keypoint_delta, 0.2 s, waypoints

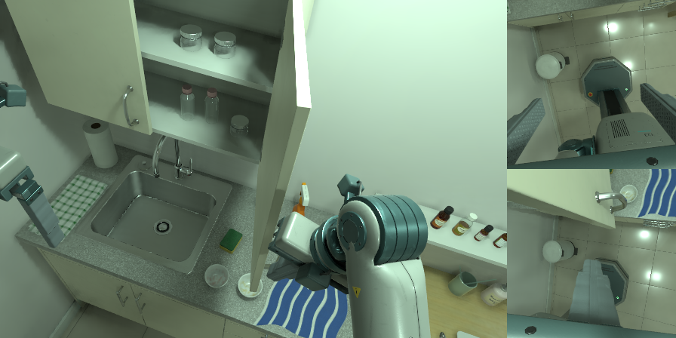R 97 528 251, -26 93 24, 89 33 -31, 0. L -321 488 292, 0 100 0, 95 0 -30, 128. Camera 2216, 8 74 67, 99 -11 0

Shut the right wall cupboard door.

R555520516471475531468482532 L497500501501501500501501500
